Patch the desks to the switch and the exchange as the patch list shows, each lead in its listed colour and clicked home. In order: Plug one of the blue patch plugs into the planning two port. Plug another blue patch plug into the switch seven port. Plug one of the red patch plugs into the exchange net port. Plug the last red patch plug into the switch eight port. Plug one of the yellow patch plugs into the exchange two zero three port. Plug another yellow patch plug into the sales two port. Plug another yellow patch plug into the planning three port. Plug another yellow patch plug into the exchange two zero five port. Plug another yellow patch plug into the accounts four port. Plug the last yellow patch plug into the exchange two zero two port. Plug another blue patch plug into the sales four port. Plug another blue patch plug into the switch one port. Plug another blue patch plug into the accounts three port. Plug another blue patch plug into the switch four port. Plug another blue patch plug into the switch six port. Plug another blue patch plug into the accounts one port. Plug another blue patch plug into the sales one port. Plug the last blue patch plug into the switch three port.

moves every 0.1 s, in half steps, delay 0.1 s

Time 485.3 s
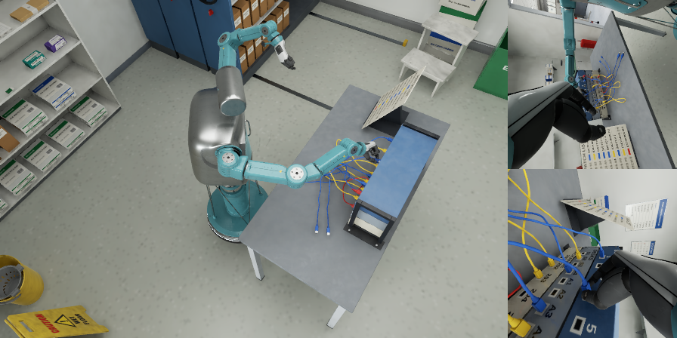C558 R617876488553577466558496582002t515534623i516558625m507545562e517840448 L525833614564576503496500600015t515474624i515432625m506456574e438828660

R500500496506500494500
R499500494509500492500
R499500491511500491500
hold
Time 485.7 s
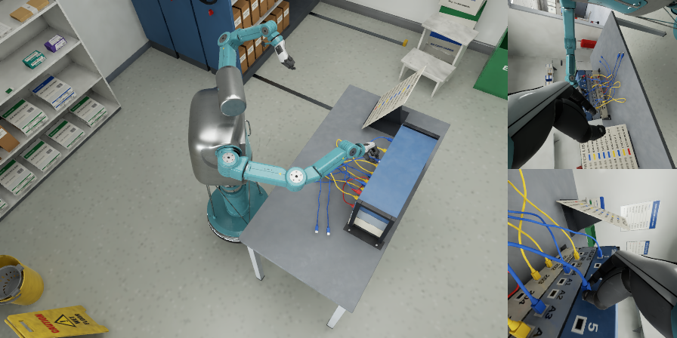C558 R617876487557576470557489581002t514535623i516558625m507545562e516842444 L525833614564576503496500600015t515474624i515432625m506456574e438828660

R504500495495500503500
R505498497489500509500
R505498497495502503500
R506502494503502498500
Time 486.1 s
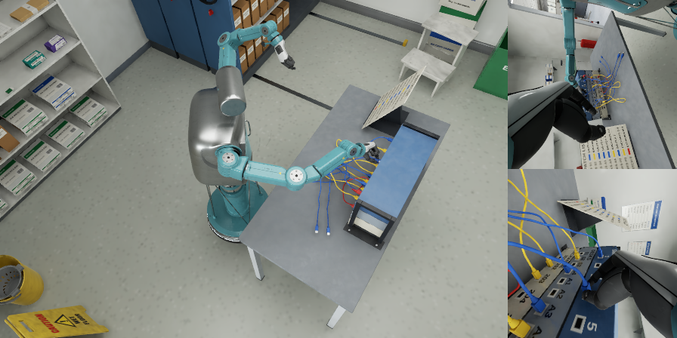C558 R617876488555577468557493582002t514535623i516558625m507545562e517841446 L525833614564576503496500600015t515474624i515432625m506456574e438828660

R507502492
R508500491501500497500
R508502491
R508502491
